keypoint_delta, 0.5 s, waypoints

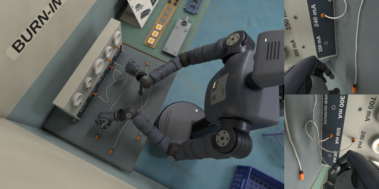R 7 1008 554, 18 57 80, -98 0 22, 12, tips 15 27 124, 16 66 126, 6 43 75, -10 40 66, -21 39 59. L -179 1031 164, -50 58 -64, 78 -2 -63, 12, tips 15 -28 124, 15 -66 126, 6 -43 74, -10 -40 66, -21 -39 60. Base. Camera 1105, 6 94 33, 100 -6 0

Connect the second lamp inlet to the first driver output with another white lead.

R489529525527510476540508486t500500500i500500500m500500500r500501500l500500500 L464507469542510490526506482t500500500i500500499m500500500r500500500l500500499
